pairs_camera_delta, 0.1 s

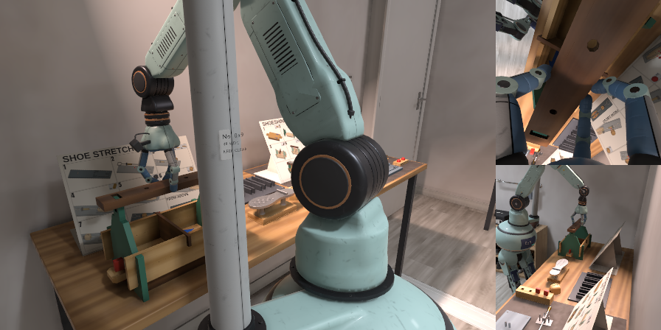R -213 45 811, 5 97 25, -65 -16 75, 43, tips 0 -45 147, 14 18 142, -10 19 141. Base. Camera 510, -1 -95 -30

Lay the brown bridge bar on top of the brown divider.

position x=+0 y=+23 z=+7 rotation rx=-0.1 ry=+0.0 rz=+0.0 grip=-15 thumb thumb_x=+0 thumb_y=+33 thumb_z=-10 index index_x=-7 index_y=-19 index_z=-7 middle middle_x=+7 middle_y=-24 middle_z=-9 | base forward=+0 left=+0 turn_left=+0.0
